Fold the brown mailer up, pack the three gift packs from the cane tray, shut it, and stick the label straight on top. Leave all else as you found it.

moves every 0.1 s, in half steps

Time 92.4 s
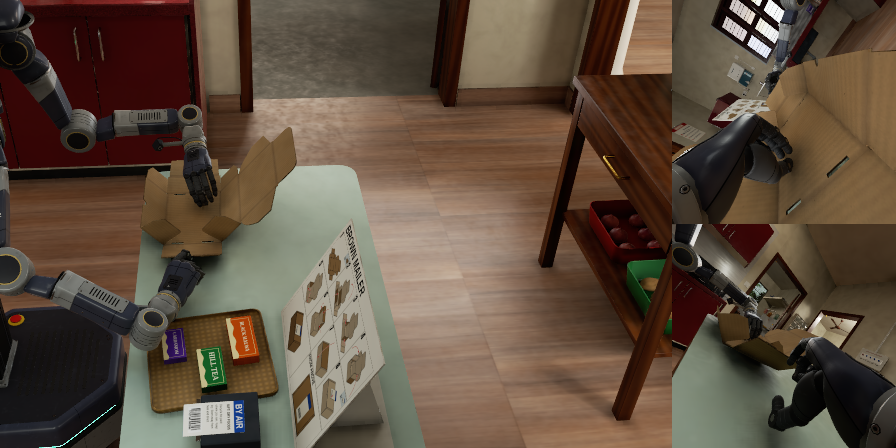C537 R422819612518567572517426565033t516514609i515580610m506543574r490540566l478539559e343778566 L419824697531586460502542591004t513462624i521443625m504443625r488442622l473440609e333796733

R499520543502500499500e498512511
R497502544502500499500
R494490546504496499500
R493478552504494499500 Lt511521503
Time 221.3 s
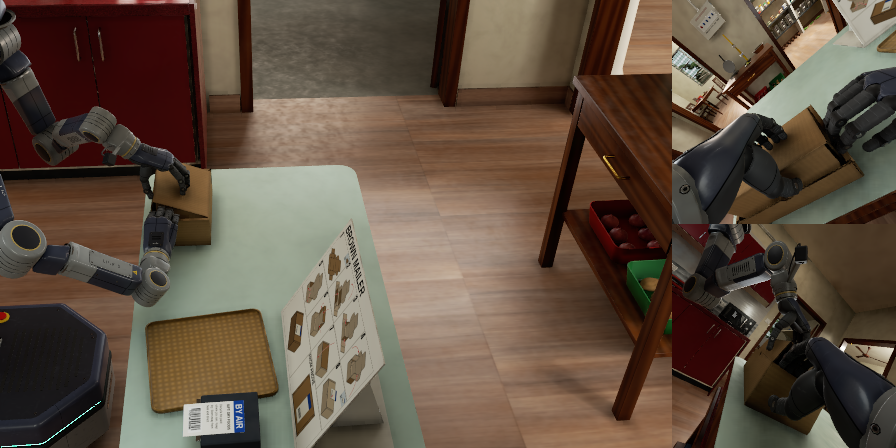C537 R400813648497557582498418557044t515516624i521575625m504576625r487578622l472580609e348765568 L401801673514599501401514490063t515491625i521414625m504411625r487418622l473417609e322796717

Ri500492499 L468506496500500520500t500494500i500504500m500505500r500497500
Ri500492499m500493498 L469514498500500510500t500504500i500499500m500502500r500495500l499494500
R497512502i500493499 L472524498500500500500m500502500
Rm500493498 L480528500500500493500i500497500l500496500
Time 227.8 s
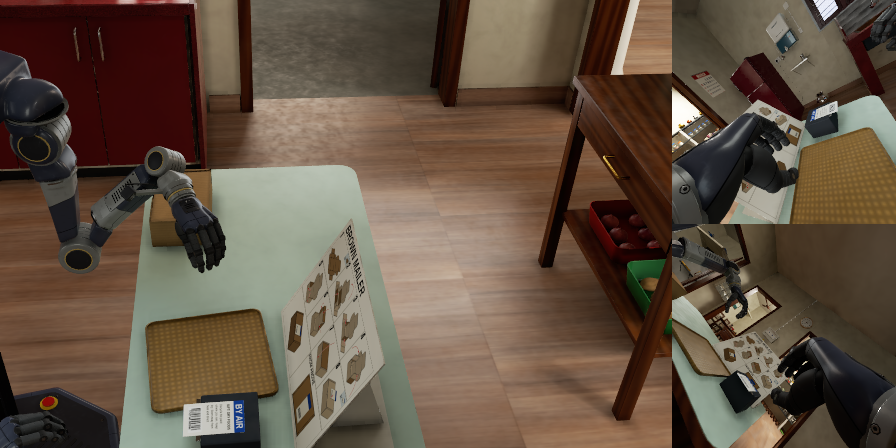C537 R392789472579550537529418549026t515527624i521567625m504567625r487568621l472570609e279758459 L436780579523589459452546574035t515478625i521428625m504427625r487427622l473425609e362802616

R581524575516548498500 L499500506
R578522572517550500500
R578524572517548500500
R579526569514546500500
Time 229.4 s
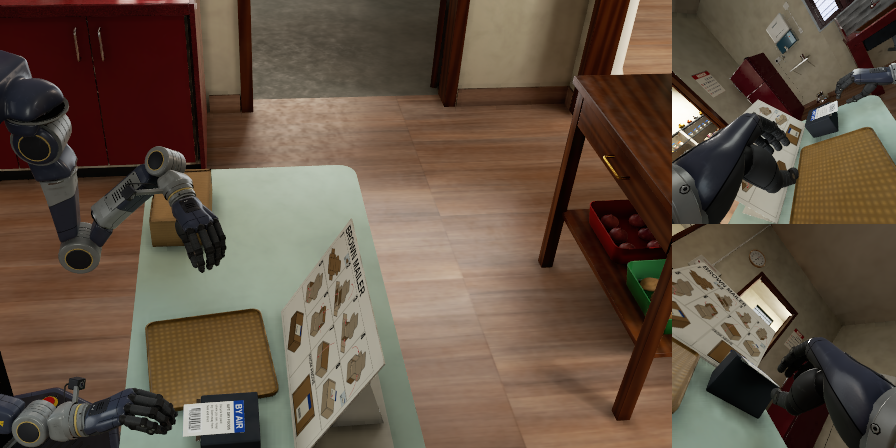C537 R431808498588546494547412506026t515527624i521567625m504567625r487568621l472570609e297800506 L436780579523588459452547574035t515478625i521428625m504427625r487427622l473425609e362802616

R530506511
R533508511
R533508508
R533506508
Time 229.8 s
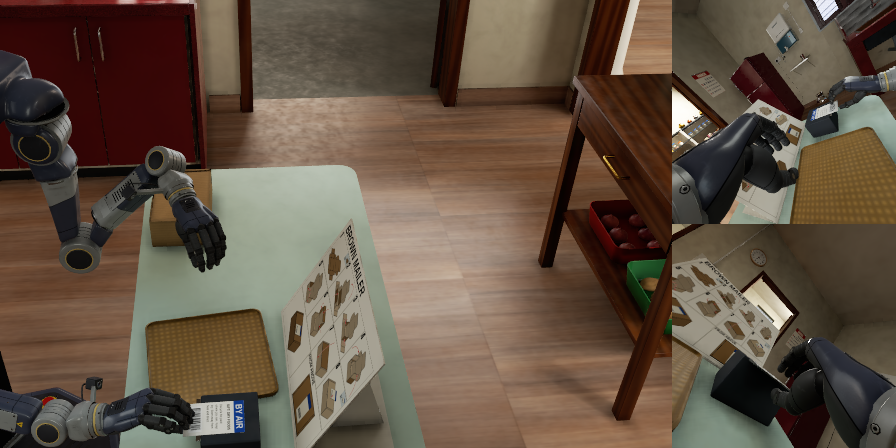C537 R439810500588547494547412506026t515527624i521567625m504567625r487568621l472570609e304800506 L436780580523588459452547574035t515478625i521428625m504427625r487427622l473425609e362802616

R523502508
R508500504
hold
hold
hold
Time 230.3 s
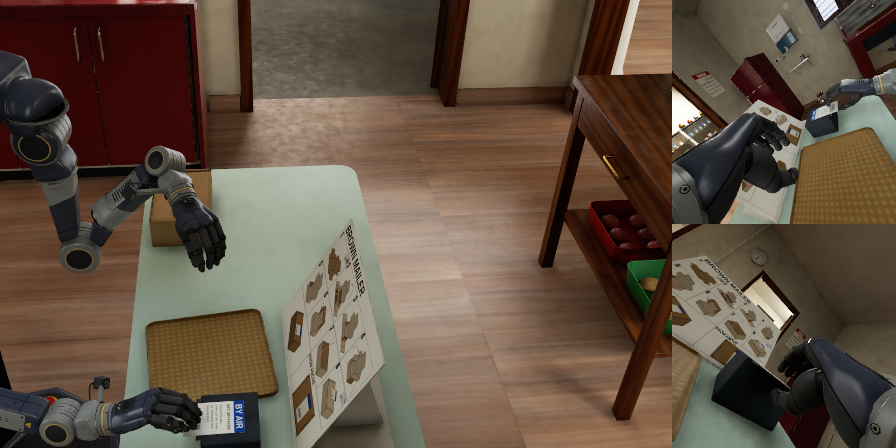C537 R441810501588546494547412506026t515527624i521567625m504567625r487568621l472570609e307800505 L436780580523588459452547574035t515478625i521428625m504427625r487427622l473425609e362802616

hold
Rt500505500i500496500m500495500r500495500l500495500 Lt500494500i500505500m500508500r500506500l500509500
Lm500510500l500510500
Ri500496500m500495500r500495500l500495500 Lt500494500i500506500m500505500r500506500l500505500
Rt500504500i500496500m500495500r500495500l500495500 Lt500495500i500506500m500504500r500506500l500503500
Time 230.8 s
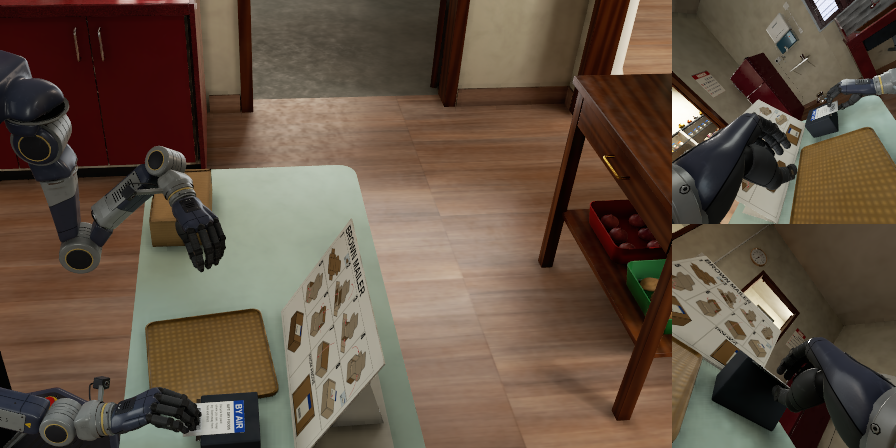C537 R441810501588546494547412506016t515531624i521563625m504562625r487562621l472564609e307800505 L436780580523588459452547574022t515472625i521434626m504435625r487434622l473433609e362802616

Ri500496500m500495500r500495500l500495500 Lt500497499i500502500m500501500
Rt500503500i500496500m500494500r500495500l500495500 Lt500493498i500503499m500503499
Rt500504500i500496500m500494500r500495500l501495500 Lt500498500m500501500
Ri500496500m500494500r500495500l501495500 Lt500495499i500504499m500501500
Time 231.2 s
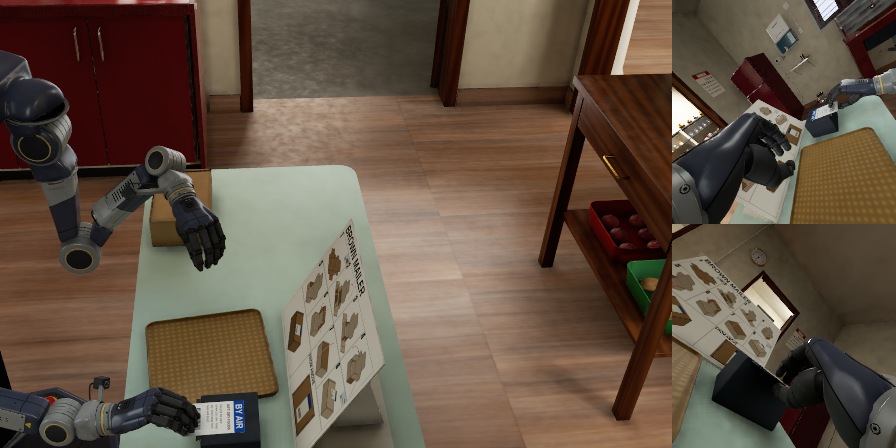C537 R441810501588546494547412506006t516536624i521558625m504555626r487556622l472558609e307800505 L436780580523588459452547574014t515467624i521438625m504438625r487437622l473435609e362802616

Rt499504500i500495500m500495499r500495500l500495500 Lt501493498i500505499m500501500
Rt499504500i500495500m500499499r500496500l500496500 Lt500502501i500499501m500500501
Rt500502500i500495500
Rt500503499i500499499m500497499r500496500l500496500 Lm500499500
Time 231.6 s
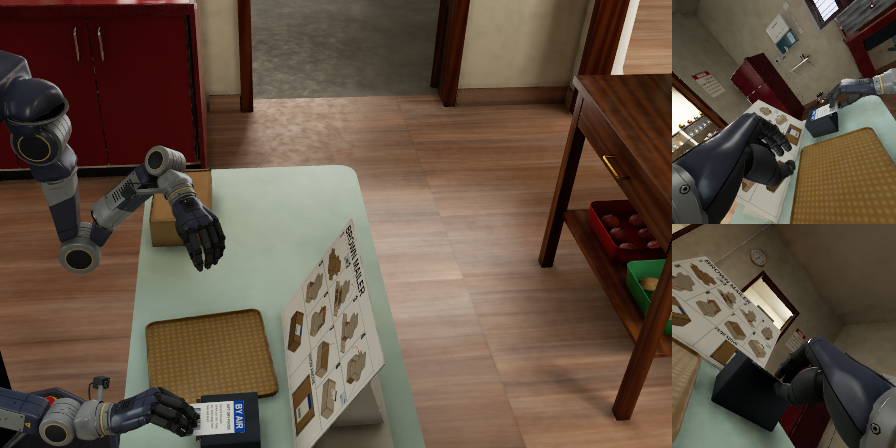C537 R441810501588546494547412506002t515538625i521555626m504554625r487551622l472553609e307800505 L436780580523588459452547574014t515467624i521438625m504438626r487437622l473435609e362802616

Rt501507498i499497498m500495499
Rt501511496i499494497m501495498
Rr501497499
R500502500i500494498m501495498l500499500
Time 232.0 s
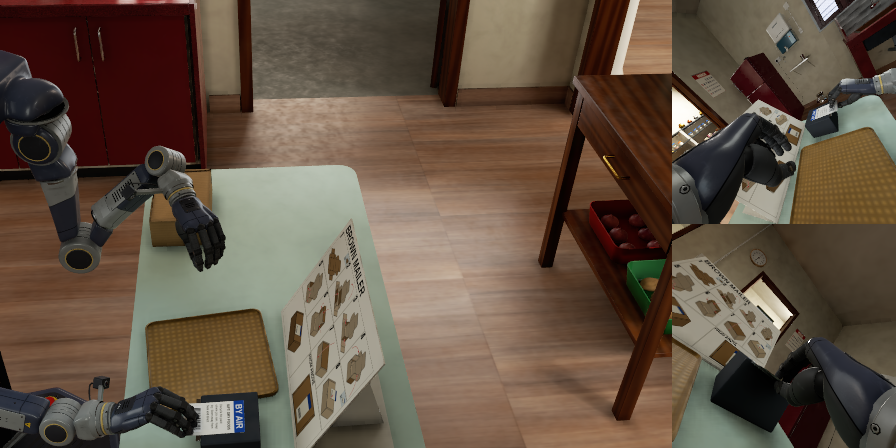C537 R441810501589546494546412506000t515540624i521554625m504553626r487549622l472550609e307800505 L436780580523588459452547574016t515468625i521438626m504437625r487437622l473435609e362802616

hold
hold
Rm500495498
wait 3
R501496502
R504482502
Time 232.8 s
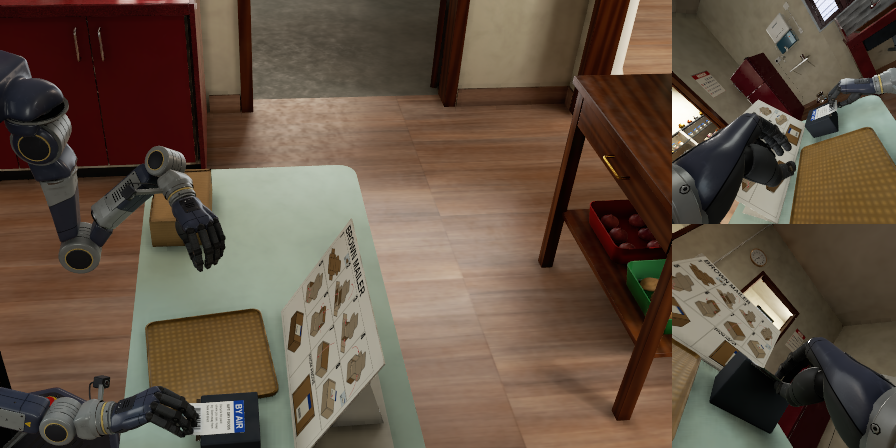C537 R441809501588546493547412506000t515539624i521553625m504552625r487549622l472549609e307800505 L436780580523588459452547574016t515468625i521438626m504437625r487437622l473435609e362802616

R507466503
R510456503t501510497i500497499m500497499r501497498
R511448502r500499499 L495494479
R510438503 L491486440503502500500
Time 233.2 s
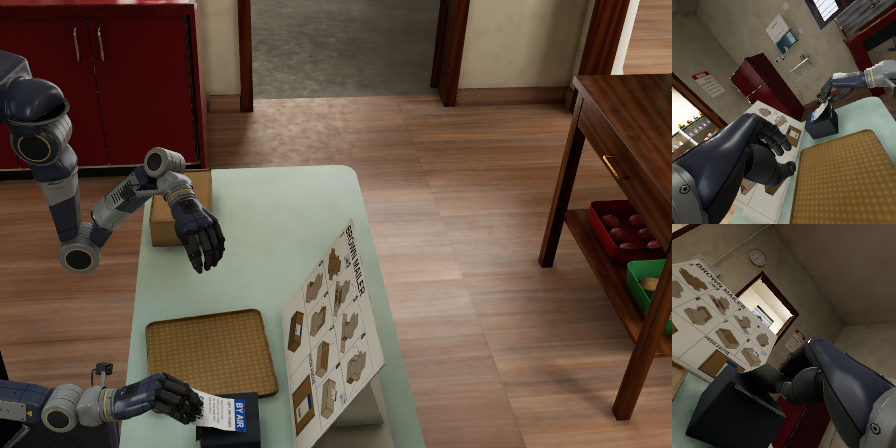C537 R444799501588547494547412506000t516542623i521553625m504551626r488546620l472549609e309800503 L436779576522589459452546575016t515468625i521438626m504437625r487437622l473435609e362802616

R507424503t501506498m500496498r500501501 L489482412504504499500
R504410499t500504499i499497499 L487480403504504499500
R492412499m500497499 L486480404503504500500
R473424500500498500500 L487478406502506499500
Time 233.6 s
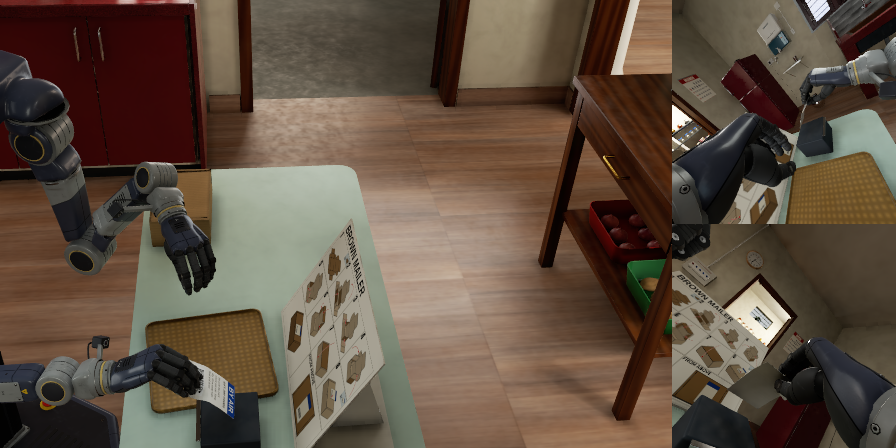C537 R443781501588547494547412506000t516541624i521553625m504551626r488547621l472549609e311798499 L434775554521590462455543578016t515468625i521437626m504437625r487437622l473435609e368801613

R451444501499498498500 L488480411502506499500
R430468498 L488482418502504499500
R426486499502498499500 L489484429502502499500
R454494501t500506497i500495498 L492488459
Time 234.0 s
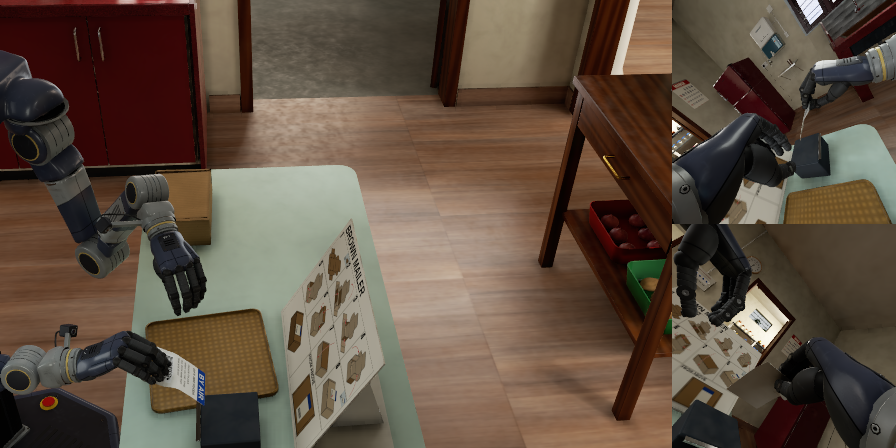C537 R429774501589546495546411506000t516541624i521553625m504551626r488547621l472549609e299797496 L432772537520591463457542580016t515468625i521437626m504437625r487437622l473435609e377798608

Rt500507497m501497498
Rt500506498 L501500502500500500500
R500500503t500504499i500497499m500498499
hold
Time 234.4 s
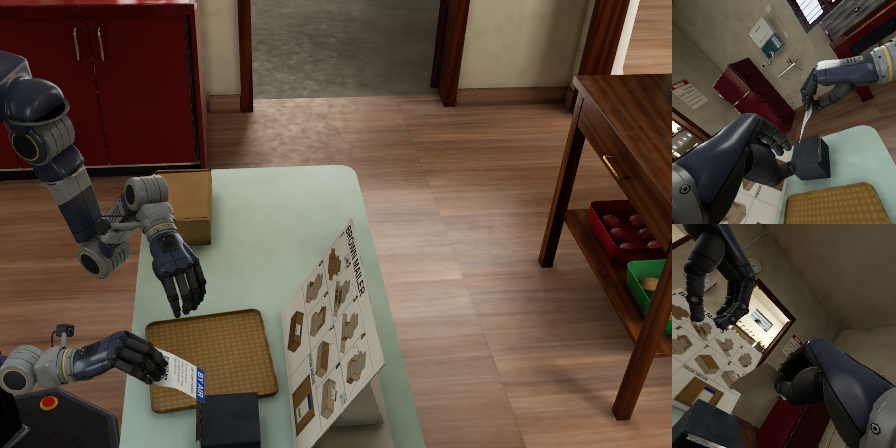C537 R429774501589546495546412506000t516541624i521553625m504551626r488547621l472549609e298797495 L432772537520591463457542580016t515468625i521437626m504437625r487437622l473435609e378797607

hold
hold
L497498502
R497500500
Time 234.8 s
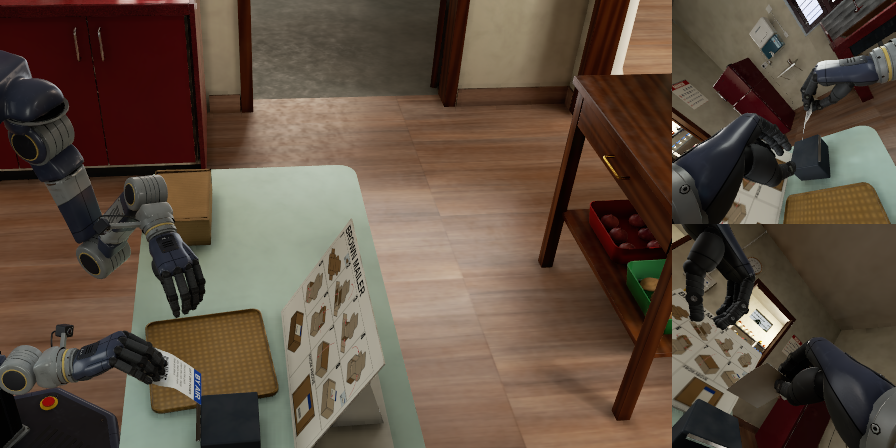C537 R429774501589546495546412506000t516541624i521553625m504551626r488547621l472549609e298797495 L432771537520591463457542580016t515468625i521437626m504437625r487437622l473435609e378798607

hold
hold
L500498503
hold
B499501500
